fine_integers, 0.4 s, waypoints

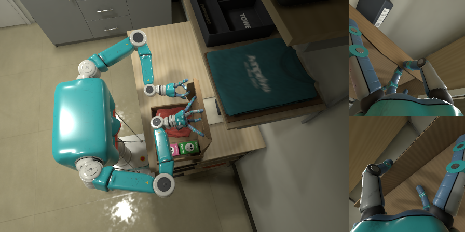R 577 -99 334, 97 -4 22, 22 -1 -97, 73, tips 0 -45 126, 98 0 106, 0 41 122, -98 0 106. L 564 108 228, 99 -15 -1, 15 99 -1, 0, tips 0 -3 116, 98 0 106, 0 -12 123, -98 0 106. Base. Camera 376 -457 1226, 7 39 -92, 98 -19 0
57681,-9876,33411,-10296,10649,-13437,7329,0,-4524,12570,9795,0,10644,0,4146,12235,-9839,0,10630,56386,10780,22848,1123,15740,-1225,0,0,-250,11592,9814,0,10648,0,-1229,12306,-9817,0,10627,0,0,0

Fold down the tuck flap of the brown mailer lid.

56993,-9849,30842,-9653,9958,-13797,6033,0,-2790,12223,9820,0,10620,0,3894,12351,-9811,0,10566,56493,10825,22790,985,15757,-1092,0,0,-1588,10449,9821,0,10640,0,829,11080,-9806,0,10639,58,0,3
